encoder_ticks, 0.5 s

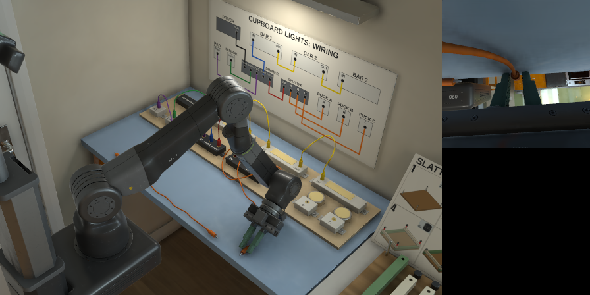R joints 22 70 77 -20 86 -13, 373 -274 16, -83 -5 -56, 6 -100 0, 17. Torso joints 503. Camera -469 -955 1233, 57 54 -61, 69 -72 1
2294,2842,2929,1815,3032,1895,17,503

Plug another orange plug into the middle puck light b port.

2291,2817,2928,1821,3042,1888,0,503
